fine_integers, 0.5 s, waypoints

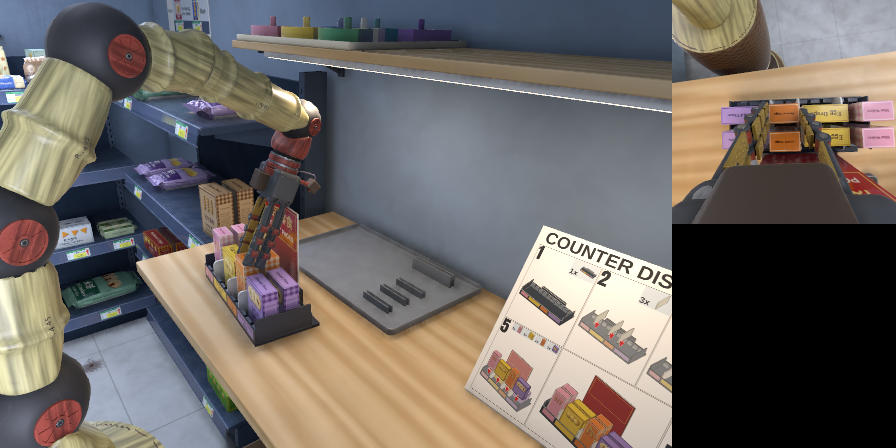R 459 167 136, -41 8 -91, 20 98 -1, 48. Base. Camera -3 -571 565, 63 67 -39, 73 -68 2
45923,16725,13594,-2747,-26996,-512,4842,0,0,0

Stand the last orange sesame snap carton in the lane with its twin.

45923,16725,13794,-2673,-27024,-589,5857,33,6,-1
